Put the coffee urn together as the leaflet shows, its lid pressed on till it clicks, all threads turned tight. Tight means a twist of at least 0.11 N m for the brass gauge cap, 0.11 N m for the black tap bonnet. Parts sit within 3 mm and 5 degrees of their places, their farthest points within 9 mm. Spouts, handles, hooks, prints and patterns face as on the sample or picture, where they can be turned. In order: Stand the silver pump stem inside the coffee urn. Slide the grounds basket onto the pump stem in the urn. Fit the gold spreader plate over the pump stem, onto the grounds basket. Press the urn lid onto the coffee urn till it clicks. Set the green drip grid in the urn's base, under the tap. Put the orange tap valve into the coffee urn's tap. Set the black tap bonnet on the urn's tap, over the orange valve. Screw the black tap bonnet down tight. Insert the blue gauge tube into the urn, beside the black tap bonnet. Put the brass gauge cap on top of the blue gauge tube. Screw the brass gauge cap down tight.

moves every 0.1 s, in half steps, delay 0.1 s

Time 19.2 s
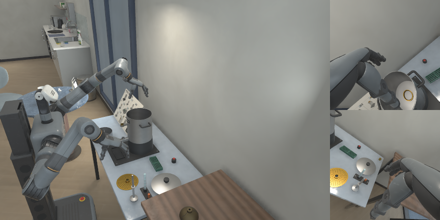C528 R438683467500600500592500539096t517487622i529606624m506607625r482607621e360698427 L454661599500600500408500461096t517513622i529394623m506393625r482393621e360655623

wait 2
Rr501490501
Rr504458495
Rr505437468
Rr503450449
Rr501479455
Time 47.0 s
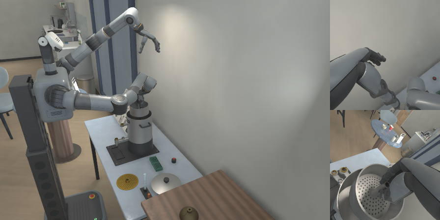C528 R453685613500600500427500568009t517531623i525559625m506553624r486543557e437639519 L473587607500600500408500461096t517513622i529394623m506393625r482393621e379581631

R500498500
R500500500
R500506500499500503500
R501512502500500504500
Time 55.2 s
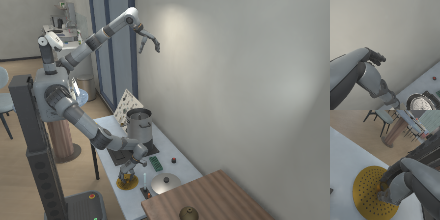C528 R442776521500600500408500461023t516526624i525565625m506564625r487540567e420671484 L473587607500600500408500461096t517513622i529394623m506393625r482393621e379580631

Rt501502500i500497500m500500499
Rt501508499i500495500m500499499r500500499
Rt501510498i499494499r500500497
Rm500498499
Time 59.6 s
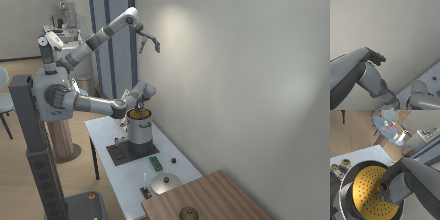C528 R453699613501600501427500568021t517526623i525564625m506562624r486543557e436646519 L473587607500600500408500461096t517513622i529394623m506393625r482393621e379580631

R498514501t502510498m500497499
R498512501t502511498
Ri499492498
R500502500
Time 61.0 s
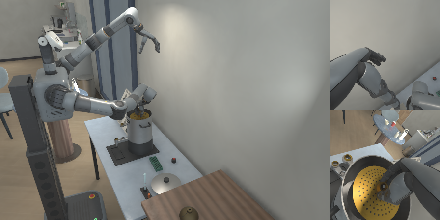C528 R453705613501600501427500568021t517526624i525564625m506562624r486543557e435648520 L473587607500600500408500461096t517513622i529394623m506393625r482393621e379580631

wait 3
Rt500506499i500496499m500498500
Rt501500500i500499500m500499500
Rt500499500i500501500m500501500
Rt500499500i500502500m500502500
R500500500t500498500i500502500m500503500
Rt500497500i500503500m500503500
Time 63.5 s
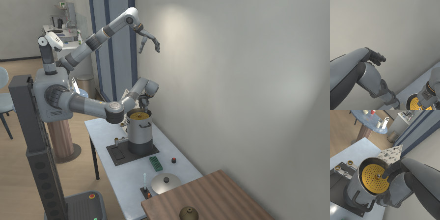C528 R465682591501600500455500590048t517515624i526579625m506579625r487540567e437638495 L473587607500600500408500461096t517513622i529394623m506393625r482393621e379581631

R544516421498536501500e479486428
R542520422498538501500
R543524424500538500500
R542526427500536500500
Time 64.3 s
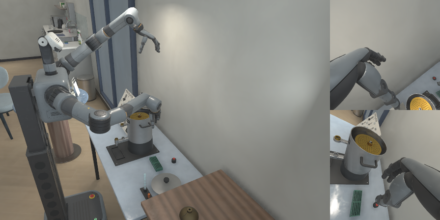C528 R484693556501600500513500599048t517515624i526579625m506579625r487540567e425635466 L473587607500600500408500461096t517513622i529394623m506393625r482393621e379581630

R534540434500536500500
R534544434500536500500e480490474
R535548436500538500500e481492478
R534550439500538500500e483502481
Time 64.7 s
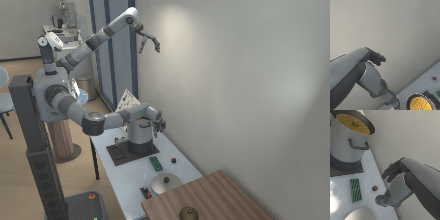C528 R491701544500600500536500593048t517515624i526579625m506579625r487540567e421634461 L473587607500600500408500461096t517513622i529394623m506393625r482393621e379581630

R532556440500536500500
R533558442500536500500
R530564443500536500500
R529572446500538500500
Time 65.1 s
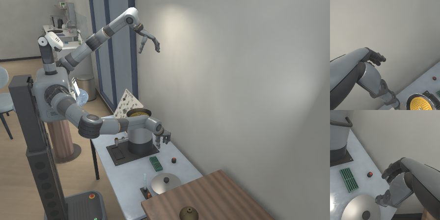C528 R498713531500600500560500580048t517515624i526579625m506579625r487540567e418636458 L473587607500600500408500461096t517513622i529394623m506393625r482393621e379581631

R526580449499538498500
R524588455499536498500
R521594462500534500500
R518598470500534500500
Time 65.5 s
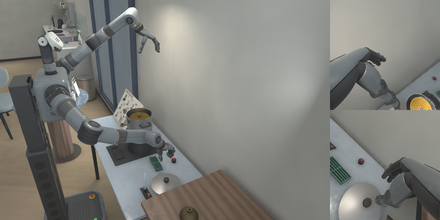C528 R503731520500600500579500561048t517515624i526579625m506579625r487540567e417644458 L473587607500600500408500461096t517513622i529394623m506393625r482393621e379581631

R514600476499532498500
R507596486499528498500
R504584494499520498500
R502560499499510498500
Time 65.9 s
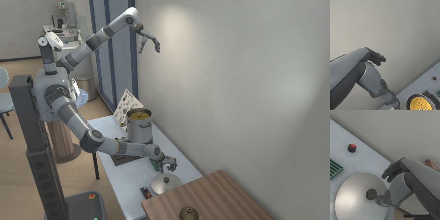C528 R506751516500600501591500542048t517515624i526579625m506579625r487540567e415660464 L473587607500600500408500461096t517513622i529394623m506393625r482393621e379581631

R500536500
hold
hold
R498498501500502500500
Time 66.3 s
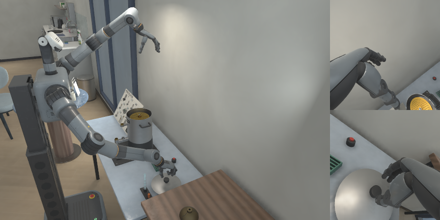C528 R506758516500600500592500540048t517515624i526579625m506579625r487540567e414667469 L473587607500600500408500461096t517513622i529394623m506393625r482393621e379581631

R498500501
R501500502
hold
R501506502
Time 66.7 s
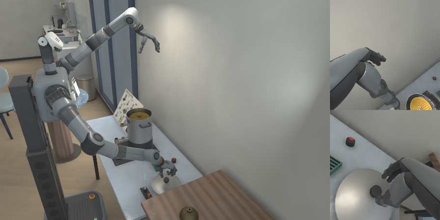C528 R506758516500600500592500539048t517515624i526579625m506579625r487540567e414667469 L473587607500600500408500461096t517513622i529394623m506393625r482393621e379581631

R500520500
R500532500t500507500i499494500m500495500
R500538500
R498538501i499494500m500495500
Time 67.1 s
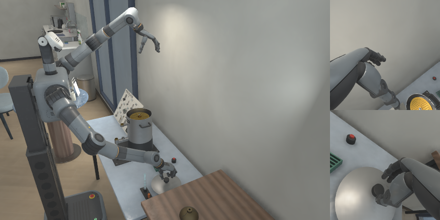C528 R506763516500600500592500539041t517518624i526576625m506576625r487540567e414669471 L473587607500600500408500461096t517513622i529394623m506393625r482393621e379581631

R500532500t500505500i499493500m500494500
R500522500t500500499i499493500m500495500
Ri499493500m500494500
Ri500497500m500494500
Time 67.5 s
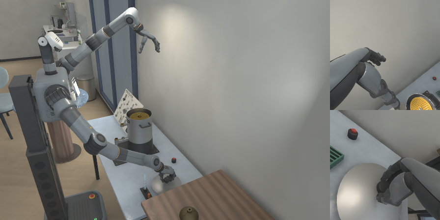C528 R506769516500600500592500539032t516521624i525568625m506570625r487540567e414673476 L473587607500600500408500461096t517513622i529394623m506393625r482393621e379581631

Ri500498499m500494500
Rt501500500i500497499m500499499
Rt501512499i499491498m500496498r500500499
Rt502525495i499486496m500491496r500500497
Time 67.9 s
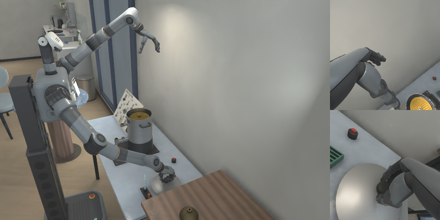C528 R506769516500600500592500539031t517519623i525566625m506566625r487540567e414673476 L473587607500600500408500461096t517513622i529394623m506393625r482393621e379581631

Rt503534489i498482494m500486494
Rr500500497
Rt504533489i498480493m500485494r500500497
Rr500500497
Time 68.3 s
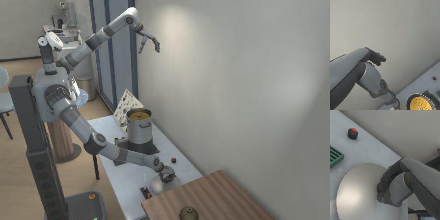C528 R506769516500600500592500539027t516522623i525565625m506565624r487540563e414673476 L473587607500600500408500461096t517513622i529394623m506393625r482393621e379581631

Rr500500497
R500500500
R500486500r500501497
R500466500500498500500
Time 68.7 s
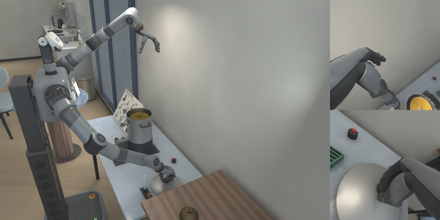C528 R506769516500600500592500539027t515522623i525565625m506565624r487540559e414673476 L473587607500600500408500461096t517513622i529394623m506393625r482393621e379581631

R501436502500492500500
R497414503500486500500r500501499e513436450
R493398510500482500500e515422450
R491394515500478500500e516418456
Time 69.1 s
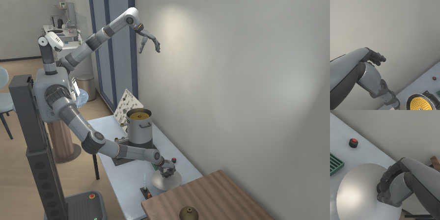C528 R506755517500600500589500545027t515522623i525565625m506565624r487541557e415665469 L473587607500600500408500461096t517513622i529394623m506393625r482393621e379580631

R486394524500474500500t505533489r500501499
R484396529500474500500
R481398537501472502500
R477400543501470502500
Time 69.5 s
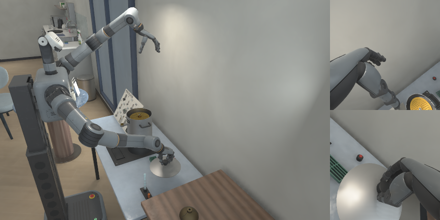C528 R503733522501600500580499560027t515522623i525565625m506565624r486543556e417649460 L473587607500600500408500461096t517513622i529394623m506393625r482393621e379580631

R474404549500470500500
R471408552500468500500
R469410558500468500500
R467414563501466502500
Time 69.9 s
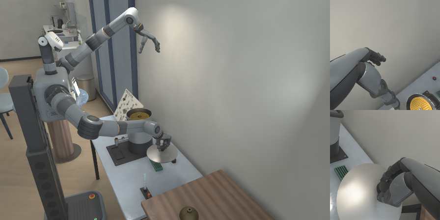C528 R497714532501600500564499577027t515522623i525565625m506565624r486543556e418637458 L473587607500600500408500461096t517513622i529394623m506393625r482393621e379580631

R463420569501466502500
R462424572500466500500
R459430575500466500500e520482522
R459432575500466500500
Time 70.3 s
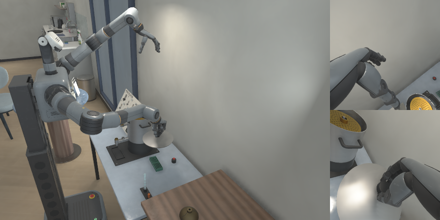C528 R489697546501600500543500590027t515522623i525565625m506565624r486543556e420632459 L473587607500600500408500461096t517513622i529394623m506393625r482393621e379580631

R457438576500466500500
R457442580501466502500
R455446581501466502500
R454448584500468500500
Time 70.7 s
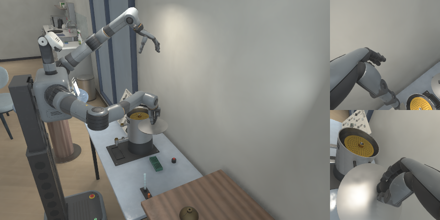C528 R480685563500600500519500598027t515522623i525565625m506565624r486543556e425630465 L473587607500600500408500461096t517513622i529394623m506393625r482393621e379580631

R452454585500468500500
R451458587500468500500t506533489e530500559
R451464587500470500500e531496565
R450470590500472500500e528496568
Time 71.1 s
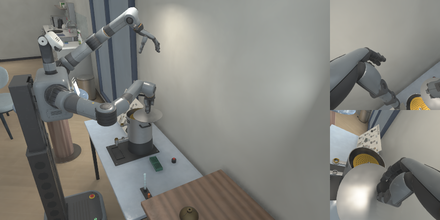C528 R469675584500600500493500600027t516522624i525565625m506565624r486543556e434630481 L473587607500600500408500461096t517513622i529394623m506393625r482393621e379580631

R448478591500472500500
R448484591502474499500
R449504588502476499500
R454522584500478500500
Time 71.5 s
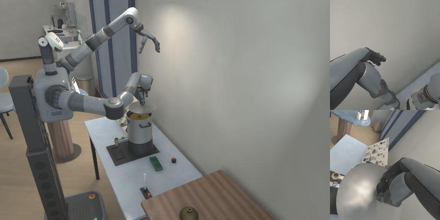C528 R460672601501600500475500597027t516522624i525565625m506564624r486543556e437631493 L473587607500600500408500461096t517513622i529394623m506393625r482393621e379581630

R465548564500480500500
R478566538502484499500
R489562516503490501500e497522519
R497544503e497516508
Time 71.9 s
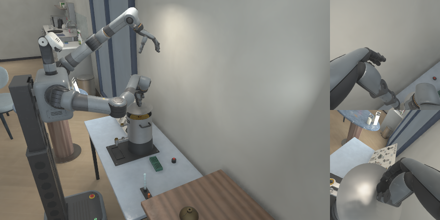C528 R453683613500600500462500593027t516522624i525565625m506564624r486543556e438637506 L473587607500600500408500461096t517513622i529394623m506393625r482393621e379581630

R499522498e499508503
R497508499500500500500e499502498
R500496500e500498500
R500496500
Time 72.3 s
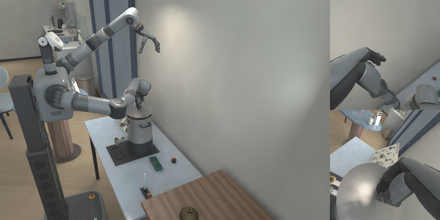C528 R453688613500600500461500592027t516522624i525565625m506564624r486543556e438639507 L473587607500600500408500461096t517513622i529394623m506393625r482393621e379581631

hold
R498504501499500498500
R497512503497500499500
R497514503
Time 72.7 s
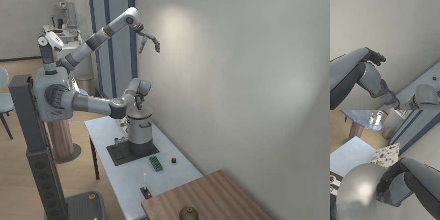C528 R453688614500600500461500592027t516522624i525565625m506564624r486543556e438639508 L473587607500600500408500461096t517513622i529394623m506393625r482393621e379580631

R498514501
R500514500
R499514498
R499510498
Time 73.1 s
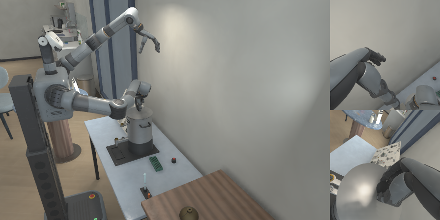C528 R453692614500600499461501592027t516522624i525565625m506564624r486543556e438641509 L473587607500600500408500461096t517513622i529394623m506393625r482393621e379580631

hold
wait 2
R500504500
R500512500
R500518500
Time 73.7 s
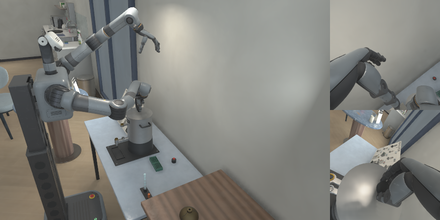C528 R453693614500600499461501592027t517522624i525565625m506564624r486543556e438641509 L473587607500600500408500461096t517513622i529394623m506393625r482393621e379580631

R500524500
R500530500
R500536500t503533489
R502534499
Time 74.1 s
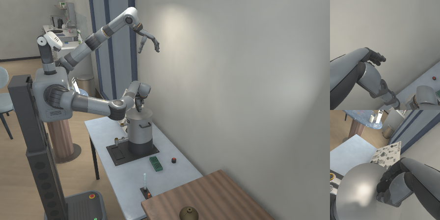C528 R452694614501600500461500592027t517521624i525565625m506564624r486543556e437642509 L472586606500600501408501461096t517513622i529394623m506393625r482393621e379580631

hold
hold
R502524499
R502514499
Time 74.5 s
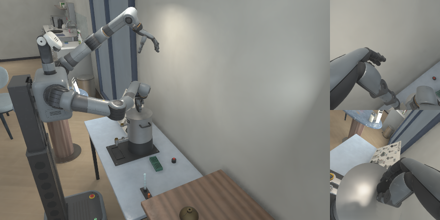C528 R452694614501600500462501592027t516521623i525564625m506564624r486543556e437642509 L472586606500600501408501461096t517513622i529394623m506393625r482393621e379580631

R502506499
R502498499
R502498499
R502498499
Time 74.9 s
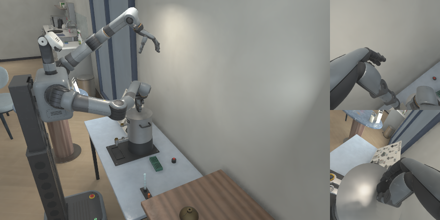C528 R452693614500600499461501592027t516521623i525565625m506564624r486543556e438642509 L473587607500600500408500461096t517513622i529394623m506393625r482393621e379580631

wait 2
R502500499t503525493i499485495m500489495
R502502499t501509499i500495499m500496499
R500500500t500499500i500501500m500501500
Rt500499500i500501500m500501500
R502500499t500499500i500502500m500502500
R502498499t500498500i500502500m500502500
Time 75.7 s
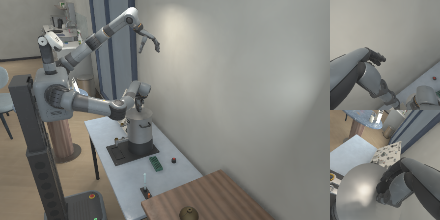C528 R452693614500600499461501592031t516519624i525567625m506566625r486543556e437642509 L472587607500600500408500461096t517513622i529394623m506393625r482393621e379580631

R500498500t500496500i501507500m500507500r500499502
Rt500493500i501512499m500511500r500499505
Rt500497500i501509499r500498506
Rr500498506
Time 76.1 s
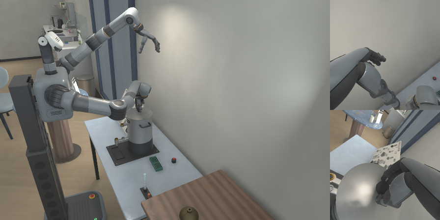C528 R453693614500600499461501592042t516515624i526574625m506573625r487542558e437642509 L473587607500600500408500461096t517513622i529394623m506393625r482393621e379580631

R498496501i500501500m500502500r500499505
R500482500t500495500i501506500m500507500r500500504
R500464500t500491500i501510500m500510500
R499446498500502500500i501508500m500509500
